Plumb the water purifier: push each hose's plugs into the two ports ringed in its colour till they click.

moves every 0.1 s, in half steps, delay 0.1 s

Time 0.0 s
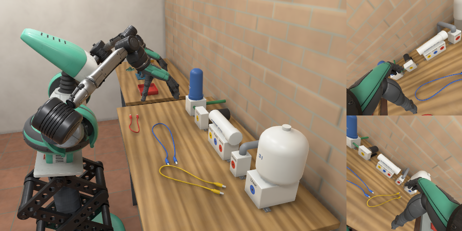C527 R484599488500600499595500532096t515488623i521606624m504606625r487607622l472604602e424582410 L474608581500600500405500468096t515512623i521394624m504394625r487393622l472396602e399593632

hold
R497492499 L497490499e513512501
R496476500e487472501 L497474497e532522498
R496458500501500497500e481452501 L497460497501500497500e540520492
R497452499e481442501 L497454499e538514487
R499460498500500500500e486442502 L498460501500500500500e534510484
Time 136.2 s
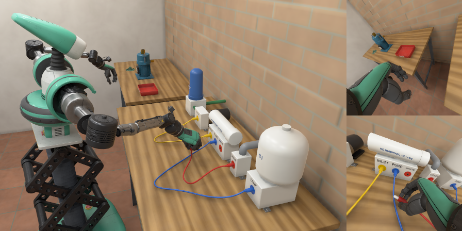C527 R518680528506595529600496493010t515534625i524558625m506558626r490542556l478541551e439614451 L394659699512599494459500409030t515476624i524431625m506431625r490460566l479461560e295596662

R514498497502538506500
R514500497502538506500
R514502497504538505500
R512502497503538503500
R511500496503538503500
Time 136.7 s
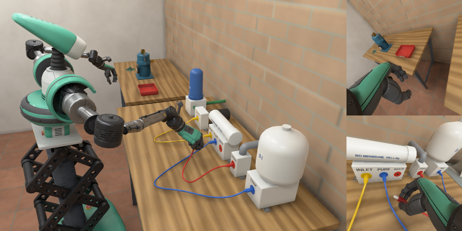C527 R522679527512595529590502456010t515534625i524558625m506558626r490542556l478541551e445616456 L394659699512599494459500409030t515476624i524431625m506431625r490460566l479461560e295596662

R511500496504538505500
R512502497504538505500e525502524
R514502497505538502500
R514500497505538502500
R511502496505538502500
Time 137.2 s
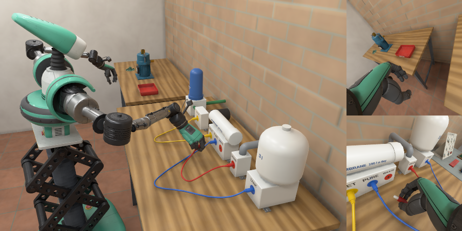C527 R526679526519594528569507428010t515534625i524558625m506558626r490542556l478541551e451618463 L394659699512599494459500409030t515476624i524431625m506431625r490460566l479461560e295596662

R511500496505538502500
R512500497505538502500
R514504498504536500500
R520508501504534500500
R530514505504528500500
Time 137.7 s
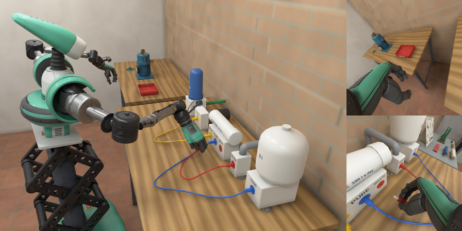C527 R530680525527593524540512409010t514534625i524558625m506558626r490542556l478541551e457620470 L394659699512599494459500409030t515476624i524431625m506431625r490460566l479461560e295596662

R540518508503522501500
R538520508500512500500
R531516507500504500500
R517510504
hold
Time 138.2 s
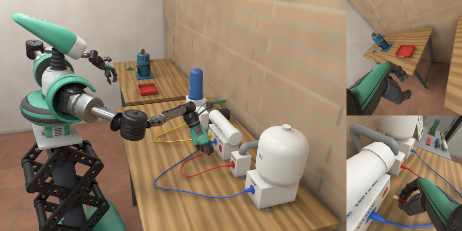C527 R539685527529593522528514405009t514534625i524558625m506558626r490542556l478541551e461623479 L394659699512599494459500409030t515476624i524431625m506431625r490460566l479461560e295596662

hold
hold
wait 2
Rt504522492m500488495r500501499l500501500
hold
hold
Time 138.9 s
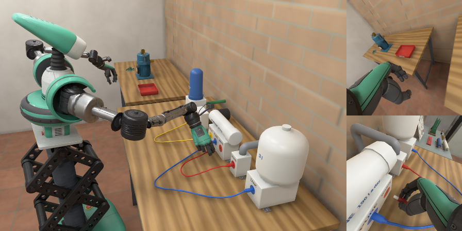C527 R539685527530593522528514405010t515534625i524558625m507558626r490543556l478542551e461623479 L394659699512599494459500409030t515476624i524431625m506431625r490460566l479461560e295596662

hold
R512494502498502512500
R523490504495502524500e524490549
R527488508492502529500
R526488507492502527500
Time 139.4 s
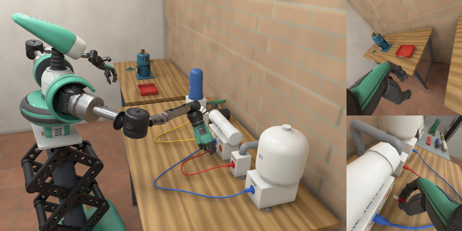C527 R542684527519596519525514404010t515534625i524558625m507558626r490543556l478542551e465622487 L394659699512599494459500409030t515476624i524431625m506431625r490460566l479461560e295596662

R515492505496502517500
R504496500
hold
hold
hold
